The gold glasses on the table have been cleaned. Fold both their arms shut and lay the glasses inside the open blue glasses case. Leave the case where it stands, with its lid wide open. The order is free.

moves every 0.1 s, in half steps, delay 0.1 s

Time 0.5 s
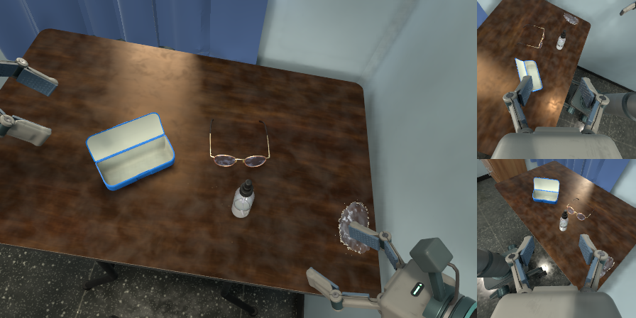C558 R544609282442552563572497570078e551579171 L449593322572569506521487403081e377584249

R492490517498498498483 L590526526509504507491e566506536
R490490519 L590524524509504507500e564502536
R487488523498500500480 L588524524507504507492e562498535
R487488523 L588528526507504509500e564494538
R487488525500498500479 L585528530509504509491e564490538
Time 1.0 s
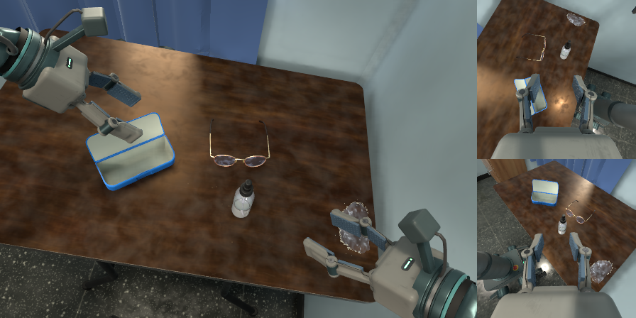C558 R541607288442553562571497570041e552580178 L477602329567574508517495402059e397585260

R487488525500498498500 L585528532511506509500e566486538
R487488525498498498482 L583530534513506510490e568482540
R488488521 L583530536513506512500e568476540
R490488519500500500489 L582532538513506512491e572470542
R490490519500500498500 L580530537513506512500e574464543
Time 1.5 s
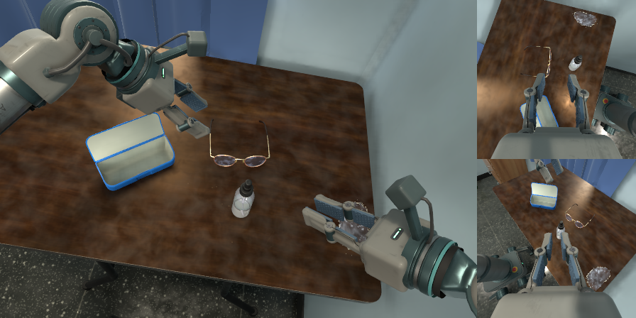C558 R539605295441554560570498571007e553581185 L500611339560579512510507401034e416579271

R488490517498498498493 L578530537513508512494e573456545
R490490513 L573526532511508509500e567450546
R493492511 L561522527509506507500e553448544
R493494507 L536512518507502505500e535460532
L511502507e515480514
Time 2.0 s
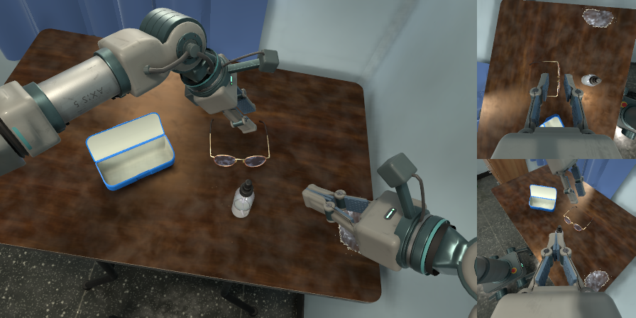C558 R537604299441555559570498572000e554582189 L518619347554583516503517401028e431567282

hold
hold
hold
hold
hold
R496494498 L496494498
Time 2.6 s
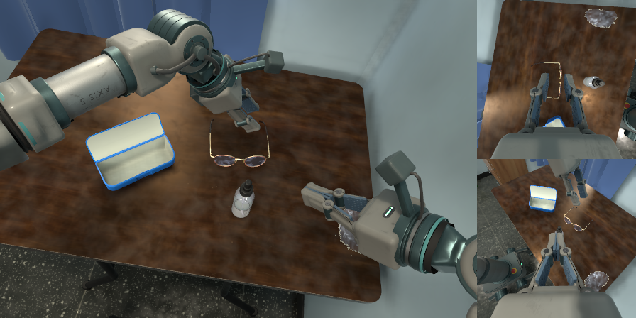C558 R537604299441555559570498572000e553582189 L519619347554583517504517402028e431567282

hold
hold
hold
R496498498
R496506498e504508504 L498504498e492498515
R496520500e506522503 L498520498e483508526
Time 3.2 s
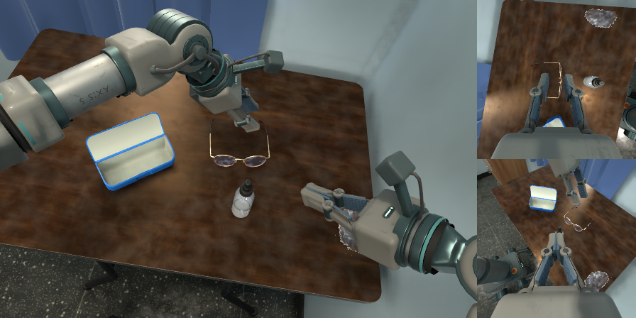C558 R537604299441555559570498572000e553582189 L519619347554582516504517402028e431567282

R498536500e508534503 L496536500e483520528
R498546500e506540503 L496546500e489524523
R498548498e504540502 L498548498e494526519
R498544498e504540502 L498542498e496528516
R498540498e504540502 L496538496e496530514
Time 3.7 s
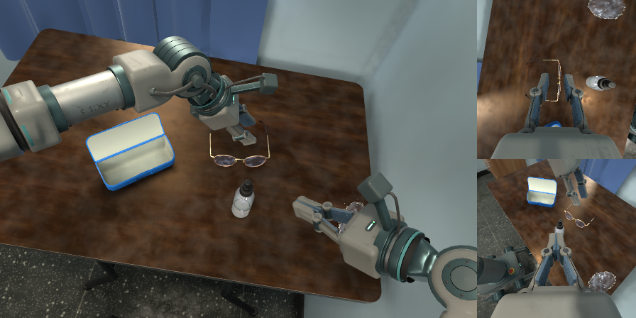C558 R537617299441555559570498572000e555593188 L518632347554583517504517402028e427574288

R498538498e506540505 L496536498e497530512
R498536498e506538503 L498536500e499528512
R496536500e506538505 L498536498e498528514
R496528500e507538505 L498528498e494526515
R498514500e510528503 L498514498e494516515
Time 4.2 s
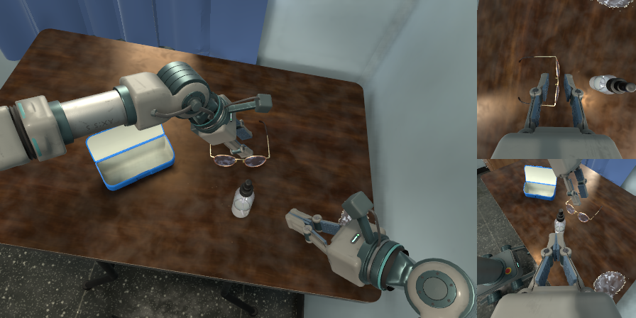C558 R536628299441555559570498572000e556603188 L518643347554583517504517402028e424583292

Le499502512
hold
hold
hold
hold
L498526502
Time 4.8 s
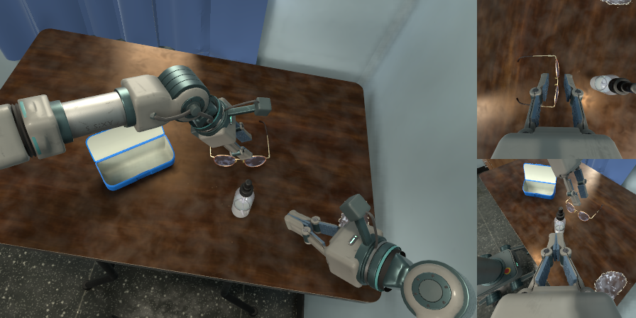C558 R537628299441555559570498572000e557605188 L518643347554583517504517402028e423583294

L497554506
R498498498 L498562504
L498554502
L496540500
L496522498
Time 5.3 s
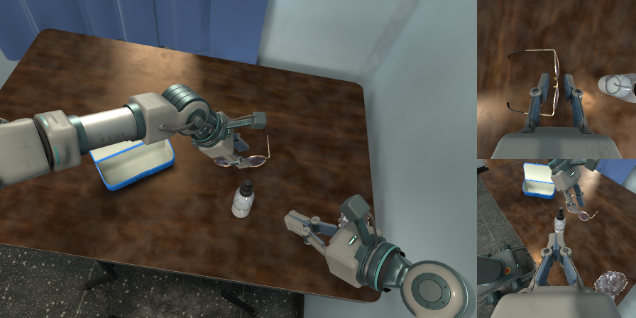C558 R537628299441555559570498572000e557605188 L519657349554583516504517402028e433583290

L496508498
hold
hold
L496496496500500500472
hold
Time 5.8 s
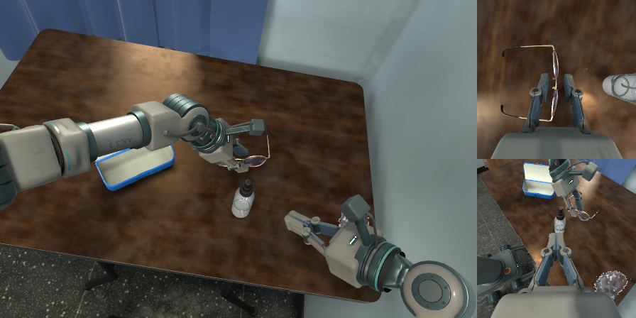C558 R537628299441555559570498572000e557605188 L519659349554583517504517402028e435583289

hold
L496494498
hold
hold
hold
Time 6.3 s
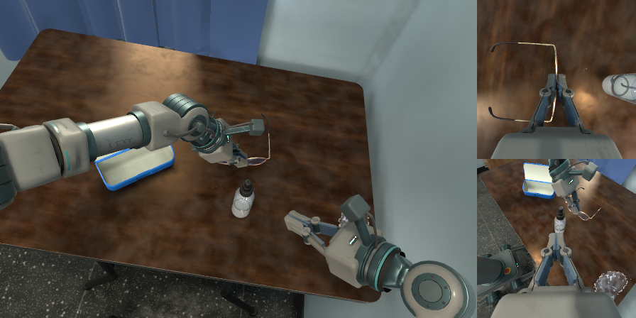C558 R537628299441555559570498572000e557605188 L519659349554583517504517402003e435583289

hold
hold
hold
L496494496
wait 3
R488488517494496497500 L496470498
R476480537487490492500 L494444497
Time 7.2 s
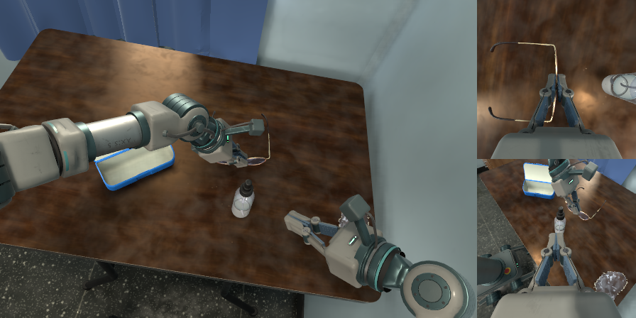C558 R536628299441555558569498572000e558605190 L518659349554583517504517402003e432584290

R468472553483486488500 L487434494502504500500
R463468562479484488500 L473434487504510498500
R460466566477484487500 L453442474506518499500
R462470568478484485500 L433452466508526499500
R466488571478484485500 L424458461510530499500
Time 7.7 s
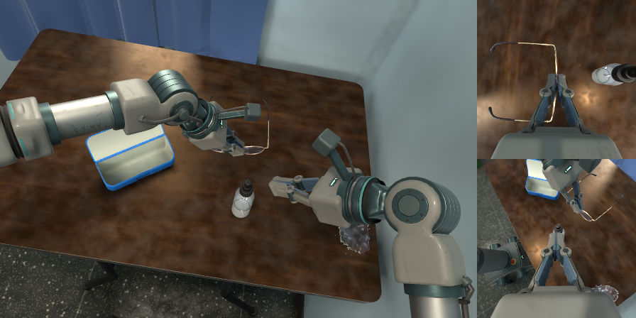C558 R528622316440570538559506581000e560599220 L511643345555582515495522402003e410585295

R470504573479482488500 L424460459510532499500
R474514573479484488500 L426462459508532501500
R476518570481486488500 L430464462508530501500
R482516554485488490500 L443470469508524501500
R486510539489490493500 L459476475506518501500
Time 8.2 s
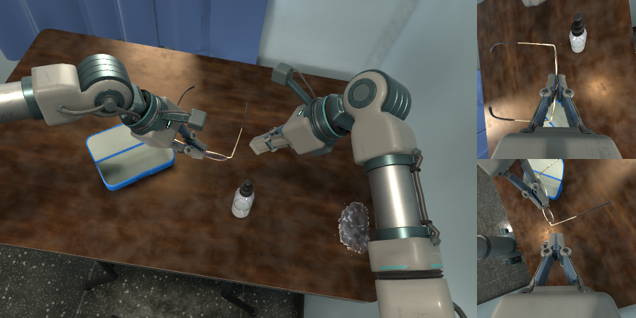C558 R521625336444582514547517587000e551585251 L491634335558581508469531410003e386582295

R494504517494496495500 L479486486
hold
R502498496
L502496498
hold
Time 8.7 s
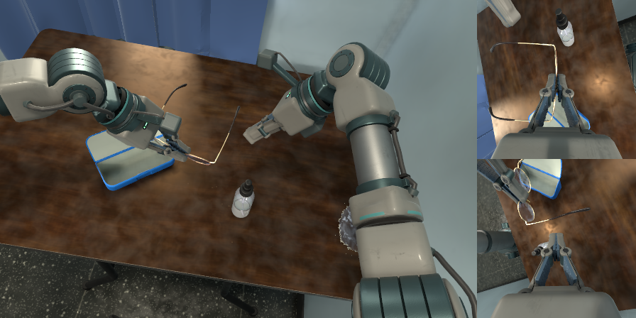C558 R520626340446584508544520587000e549582255 L487632333558581506464532412003e383582295

hold
R500496496 L500498500
L502498500
hold
hold
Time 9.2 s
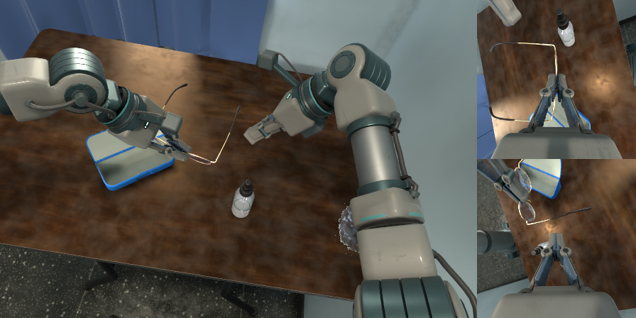C558 R520626340446584509545520587000e549583255 L488632334558581506464532412003e384582295

hold
R478508499
R453516505
R432512510
R424504513
R425502506
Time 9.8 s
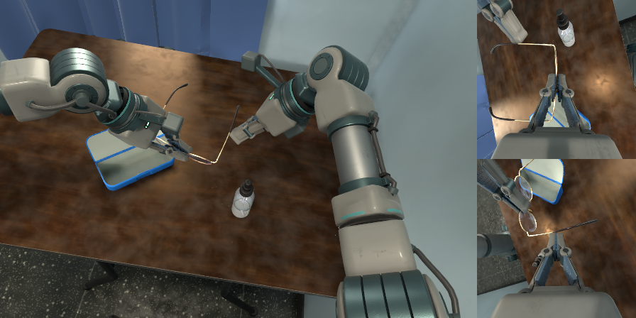C558 R512629342446584509545520587000e544584257 L488632334558581506464532412003e384582295

R434504493
R446506480
R457506475
R470504477
R484500484
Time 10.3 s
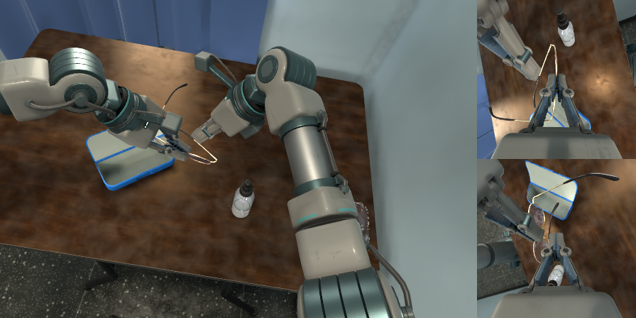C558 R494631340446584509545519587000e536588255 L488632334558581506464532412003e384582295

R493486505
R493470525
R476460537
R453458541
R435462543
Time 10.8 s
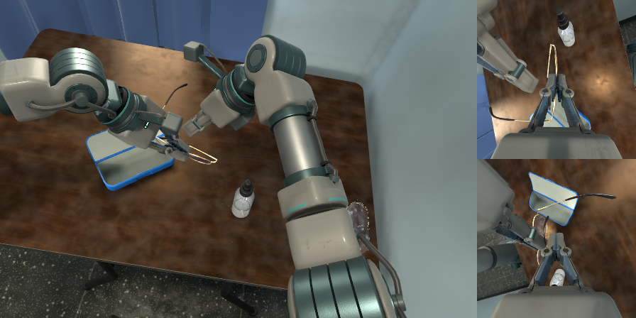C558 R489626345446584509544520587000e531582263 L488632334558581506464532412003e384582295

R427468542
R427480536
R434492529
R458510519
R482526514
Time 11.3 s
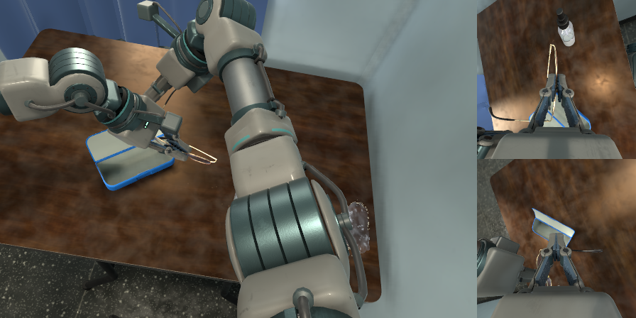C558 R471621357446584508544520587000e514567274 L487632334558581506464532412003e384582295

R502530504502500500500e453426525
R517524492e481460512
R532514487e519516496
R540504480e555564478
R545500473e566574471 Le504508496
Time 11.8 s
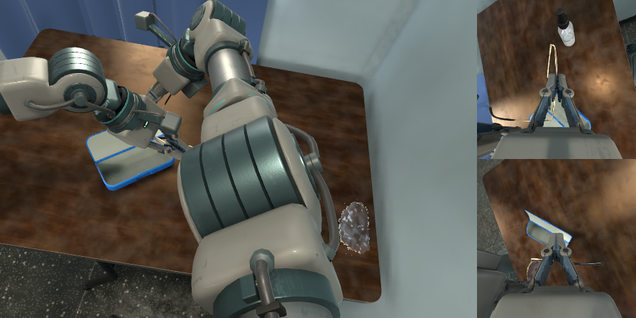C558 R473628358446584509544519588000e514564274 L487632334558581506464532412003e384581295

R550498469
R555498462
R560502454500500500500
R548506449
R534506451
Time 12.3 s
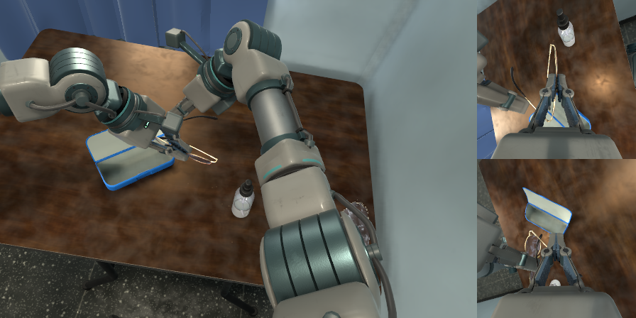C558 R487630349447584509545518588000e531581263 L488632334558581506464532412003e384582294

R516506462
R507502475
R511490495 L500498498
R523476513
R539468510
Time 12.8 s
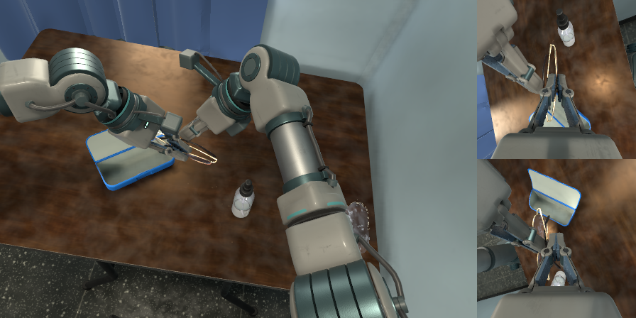C558 R492630343446584509544519588000e536584259 L488632334558581506464532412003e384582294

R553468498
R568466484
R575464476
R569468476
R555476480e538490488
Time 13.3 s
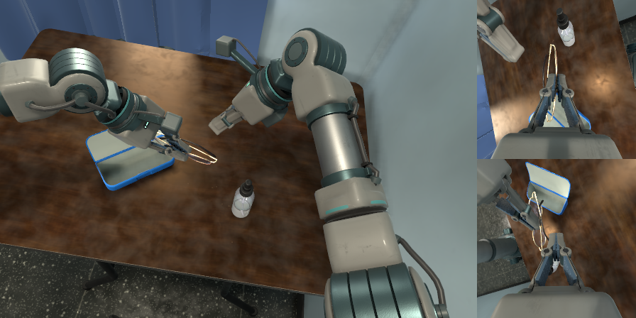C558 R508621341446584509545519588000e547583255 L488632334558581506464532412003e384582294

R530486487
hold
hold
R498496498
R500496498500500500512 L498496498
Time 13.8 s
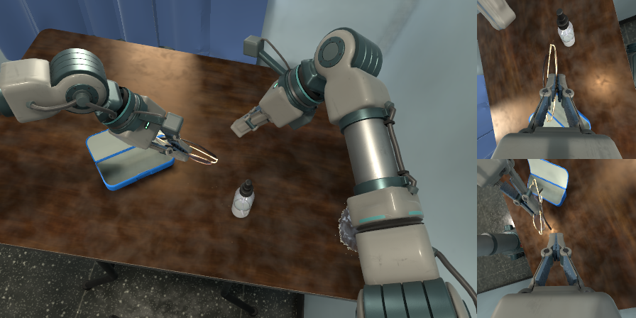C558 R513619339446584509544519588000e550583254 L488632334558581506464532412003e384582294

L492500499496492498500
R498498496500500500523 L486504502492480497500
L479506506488472497500
R498496498500500500516 L475506507486468498500
R500496498 L473508505486466498500
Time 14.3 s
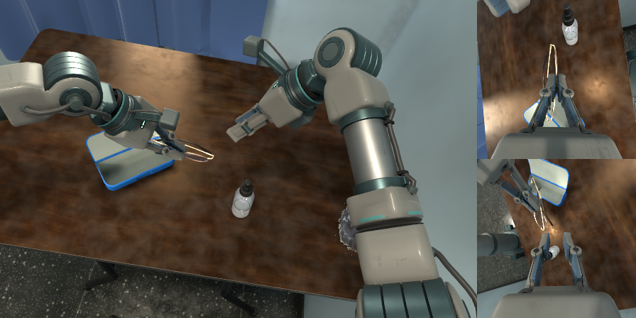C558 R513619338446584509544519588026e550583254 L484633335559580509479526406003e381584292

R500496498500500500516 L473506505486466498500
L473508505486466498500
R500498496500500500516 L473508507486466498500
L473508507486466496500
R500496498500500500516 L473510505486466496500
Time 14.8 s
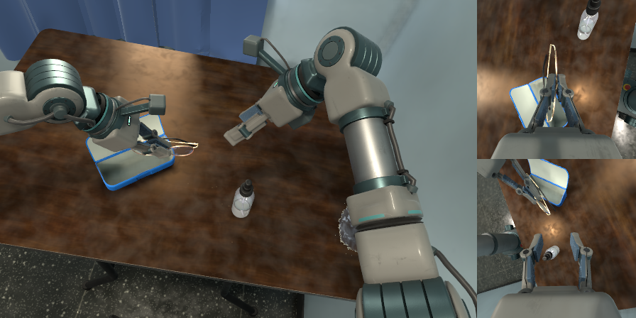C558 R514619338446584509544520587060e550583254 L477636337556581517511513401003e377587288

L471514505486466498500
R500496498502500500516 L467518508486466498500
L465524510486466498500
R500498496500500500517 L463526508486468498500
L469520507490474499500
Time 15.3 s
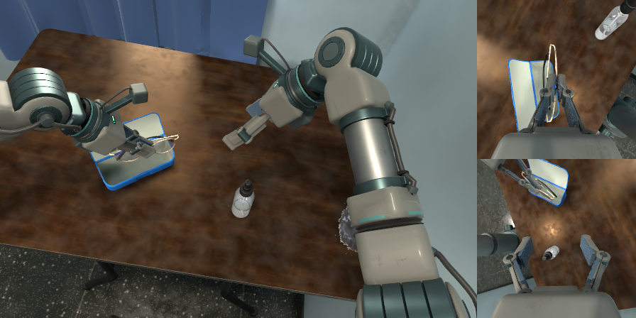C558 R514619339446584509544519588086e550583254 L468642340551583522542498409003e373590283

L477516505492480499500
L488506503496488500500
R500496498
hold
hold
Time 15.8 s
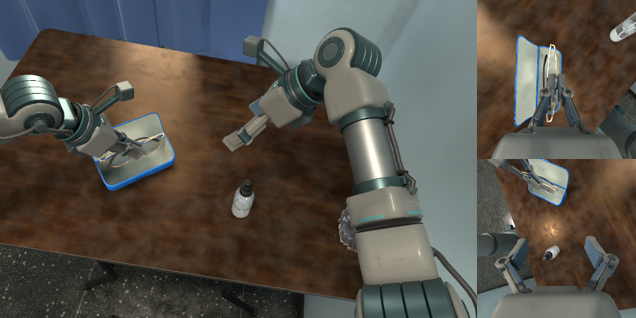C558 R513619339446584509544519588096e550583254 L464645341549584525553494416003e372591281

hold
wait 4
L502520500500498500500
L504542502
L502548500
L500540500
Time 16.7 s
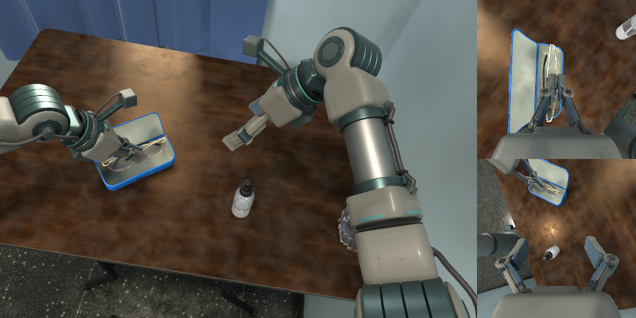C558 R513619339446584509544519588096e550583254 L465653342548584525554494416003e375593280

L500532498
L500522496500498500510
L500510496500498500504
hold
hold
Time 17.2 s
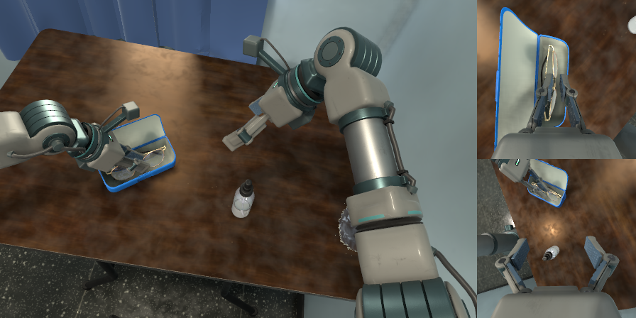C558 R513619338446584509544519588096e550583254 L465659342548584525554494416010e377594279

L500494498
L500480498
L500466498
L503468494
L507478489
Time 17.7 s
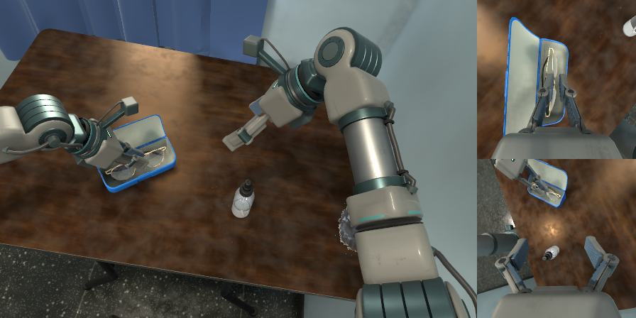C558 R513619338446584509544519588096e550583254 L465654342548584525555494416010e375593280

L512490481
L515502478
L512512481
L505518491
L498512504
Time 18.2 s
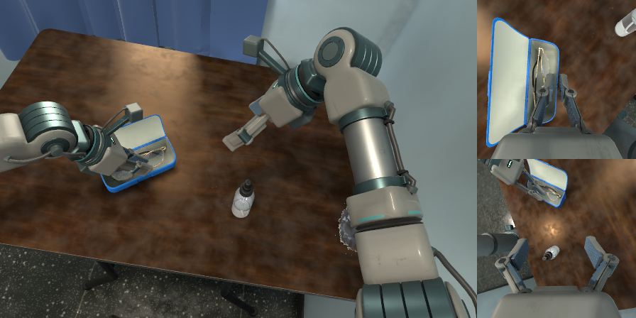C558 R513619338446584509544519588096e550583254 L467656338548584525555494416010e376595278

L490504515
L486498521
L486494521
L491484511
L496476502
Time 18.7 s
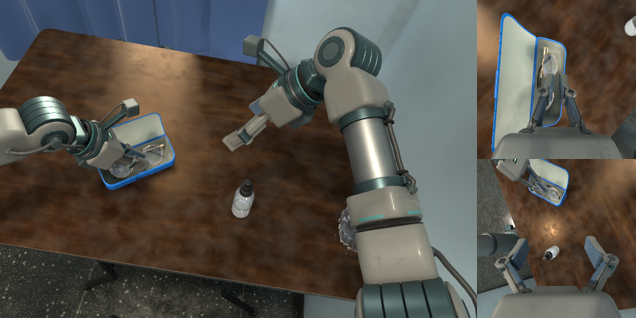C558 R513619339446584509544519588096e550583254 L464656343548584525555493416010e376593280

L500480498
L500490498
hold
hold
L499472490502500500510
L498444480502500500533
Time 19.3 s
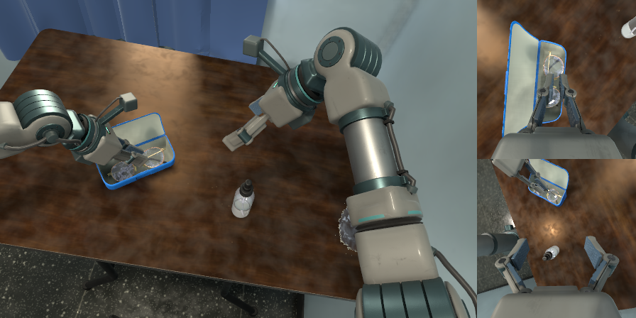C558 R513619339446584509544519588096e550583254 L464653342548584525555494416010e374593280

L492426467
L485420454500500500540
L476422445498500500535
L468430442498500500535
L470442446
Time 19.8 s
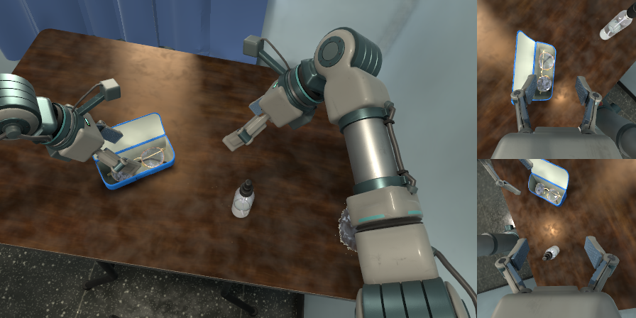C558 R513619338446584509544519588096e550583254 L459634332548584526555494417078e361587278

L477454455500502500500
L489472475
hold
L500498498
hold
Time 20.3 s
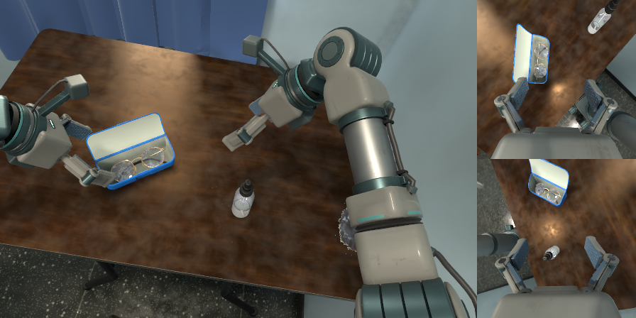C558 R513619338446584509544519588096e550582254 L455626324548584526554494416095e356584276

hold
hold
hold
hold
hold
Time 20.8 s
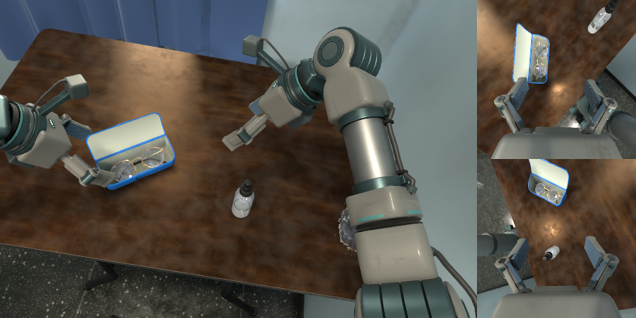C558 R513619339446584509544519588096e550582254 L455626324548584525554494416095e356584276

hold
hold
hold
hold
hold
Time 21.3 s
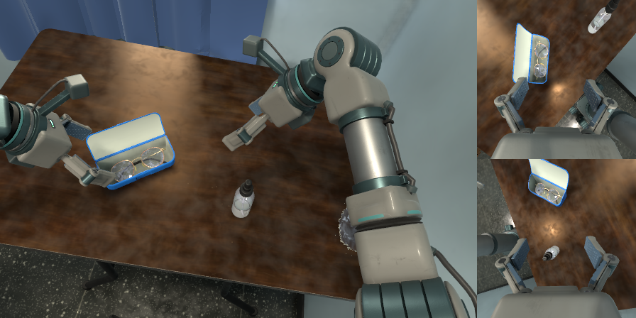C558 R513619339446584509544519588096e550582254 L455626324548584525554494416095e356584276

done
